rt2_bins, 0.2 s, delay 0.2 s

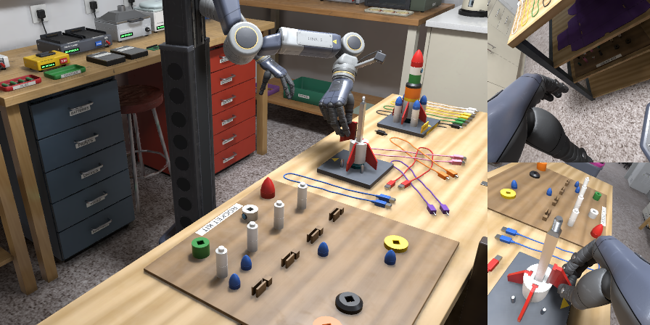R 509 -267 909, 28 -14 -95, -29 -96 5, 1, tips 15 37 124, 23 52 125, 6 53 125, -10 43 56, -22 41 51. L 125 254 797, 0 0 -100, -100 0 0, 96, tips 15 12 123, 21 -106 124, 4 -106 125, -13 -107 122, -28 -104 102. Base. Camera 735 -1480 1428, -35 82 -45, 92 39 -1

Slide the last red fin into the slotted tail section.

0 128 128 124 129 127 130 255 128 128 128 128 128 128 128 128 128 128 128 128 128 128 128 128 128 128 128 128 128 0 128 128 128 128 128 128 128 128 128 128 128 128 128 128 128 128 128 128
